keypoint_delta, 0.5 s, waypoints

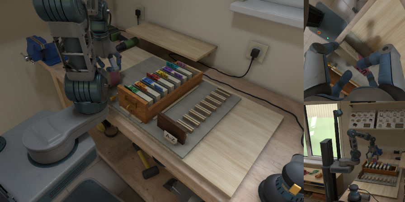R -193 501 772, 0 100 0, 70 0 72, 119, tips 0 -70 157, 21 0 124, 0 69 160, -21 0 124. Base. Camera 604, 1 65 76, 100 -2 0

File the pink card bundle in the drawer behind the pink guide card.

R510449502515500507487499493t500516501i500500501m500480500r500500501 B500500500
